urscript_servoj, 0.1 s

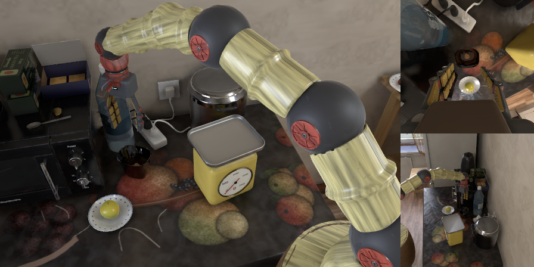R joints 12 46 20 52 0 62 64, 786 -165 236, 0 0 -100, -97 -23 0, 72. Torso joints 281. Camera 125 420 976, 40 -61 -68, -84 -54 -1
servoj([0.2155, 0.7996, 0.3434, 0.9099, -0.0009, 1.0847, 1.1185])
rq_move(117)
set_torso([0.281])

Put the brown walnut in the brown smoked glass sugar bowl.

servoj([0.2157, 0.8026, 0.3350, 0.9025, -0.0018, 1.1022, 1.1191])
rq_move(82)
